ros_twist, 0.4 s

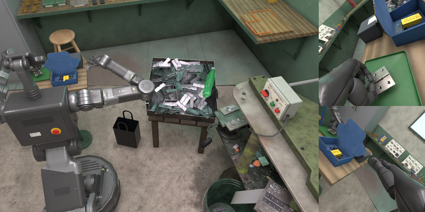R 430 -277 967, 24 9 -97, 91 33 26, 29, tips 56 104 74, 27 143 97, 5 153 102, -17 142 102, -40 122 85. L 674 198 846, 1 -2 -100, -48 88 -2, 0, tips 17 -36 106, 19 -54 108, 6 -45 63, -10 -43 56, -22 -42 51. Base. Camera -900 -457 2017, 66 -11 -74, -19 -98 -2

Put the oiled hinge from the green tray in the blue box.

right_twist: {linear: {x: 0.000, y: 0.000, z: 0.000}, angular: {x: 0.00, y: 0.00, z: 0.00}}
right_gripper: {position: 0.030}
right_thumb: {thumb_x: 0.000, thumb_y: 0.000, thumb_z: 0.000}
right_index: {index_x: 0.000, index_y: 0.000, index_z: 0.000}
right_middle: {middle_x: 0.000, middle_y: 0.000, middle_z: 0.000}
right_ring: {ring_x: 0.000, ring_y: 0.000, ring_z: 0.000}
right_little: {little_x: 0.000, little_y: 0.000, little_z: 0.000}
left_twist: {linear: {x: -0.076, y: -0.012, z: 0.030}, angular: {x: 0.00, y: 0.00, z: 0.33}}
left_gripper: {position: 0.000}
left_thumb: {thumb_x: 0.000, thumb_y: 0.000, thumb_z: 0.000}
left_index: {index_x: 0.000, index_y: 0.000, index_z: 0.000}
left_middle: {middle_x: 0.000, middle_y: 0.000, middle_z: 0.000}
left_ring: {ring_x: 0.000, ring_y: 0.000, ring_z: 0.000}
left_little: {little_x: 0.000, little_y: 0.000, little_z: 0.000}
cmd_vel: {linear: {x: 0.000, y: 0.000}, angular: {z: 0.000}}
